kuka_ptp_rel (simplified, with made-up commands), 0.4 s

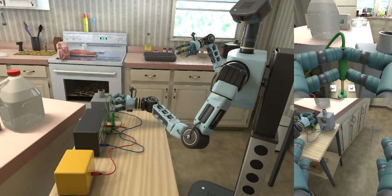R joints 20 39 27 122 -88 89 -108, 464 -271 343, 60 72 -36, 76 -65 -4, 112, tips 19 -66 131, 19 66 131, -19 66 131, -19 -66 131. L joints 12 23 -24 100 -61 -58 169, 616 319 147, 86 52 6, 52 -86 -1, 0, tips 19 7 106, 19 -8 106, -19 -11 108, -19 11 108. Torso joints 699. Base. Camera -4 1040 567, 45 -81 -39, -87 -50 4

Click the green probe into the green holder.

R: PTP_REL {A1 -0.02, A2 -0.05, A3 -0.17, A4 -0.15, A5 -0.13, A6 -0.09, A7 -0.15}
L: PTP_REL {A1 -3.80, A2 -8.83, A3 7.22, A4 -4.68, A5 -10.13, A6 8.34, A7 2.16}
L: GRIP(0.2)
